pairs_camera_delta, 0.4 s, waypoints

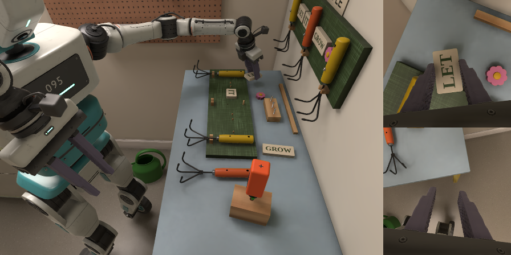R -190 107 482, 38 68 63, -38 74 -56, 40. L 291 -252 1098, 36 51 78, 45 63 -63, 42. Base. Camera 1545, -5 -70 -71

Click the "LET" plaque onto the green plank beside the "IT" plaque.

R: grip=-1 | L: position x=-12 y=-3 z=-5 rotation rx=+5.4 ry=+12.3 rz=+10.3 grip=-10 | base forward=+0 left=+0 turn_left=-0.1
